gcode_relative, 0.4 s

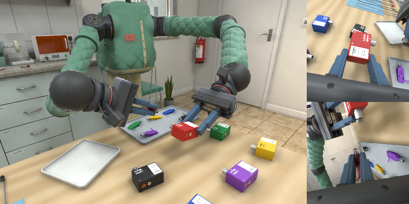R 921 -303 114, -4 91 -42, 2 -42 -91, 10. L 1012 -228 82, 18 -87 -45, -98 -21 2, 40. Camera 1343 -520 320, -82 44 -36, 48 88 -3

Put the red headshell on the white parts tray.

T1 G91 G1 X-2.2 Y-38.5 Z-0.4 A-13.5 B-1.2 C0.2 S0.3
T2 G91 G1 X13.4 Y-6.1 Z-33.8 A7.1 B1.4 C11.0 S0.0
